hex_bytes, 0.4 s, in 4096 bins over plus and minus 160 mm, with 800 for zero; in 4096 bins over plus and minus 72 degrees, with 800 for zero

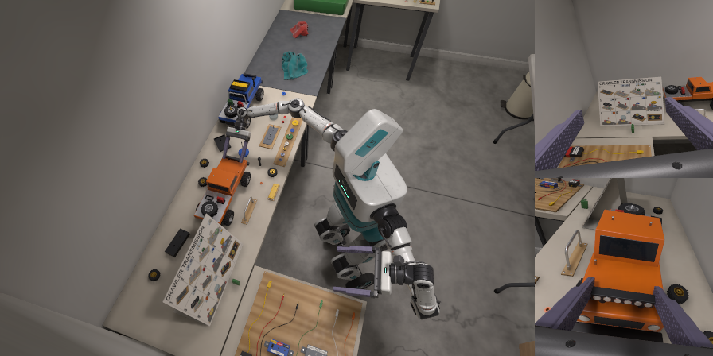R -294 1485 1109, -27 56 -78, -94 0 33, 91. L 166 1133 362, -94 29 20, 20 -1 98, 128. Base. Camera 2441, -6 84 55, 100 7 0

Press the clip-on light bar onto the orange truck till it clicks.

80D8027FC7FE80D7FF5E1800800800800800800000800800800
